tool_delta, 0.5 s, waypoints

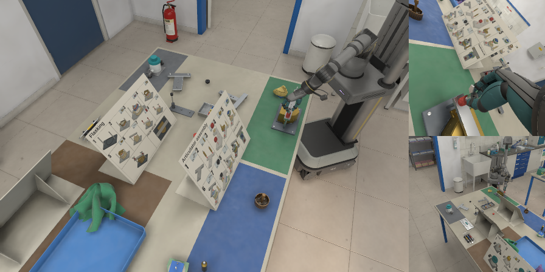R 398 884 894, 0 100 0, -100 0 -7, 12, tips 12 27 104, 18 50 105, 3 51 104. Base. Camera 1032, -1 77 64, 100 1 0

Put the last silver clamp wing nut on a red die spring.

R500500508500500500499t500499500i500501500m500501500 B500500500
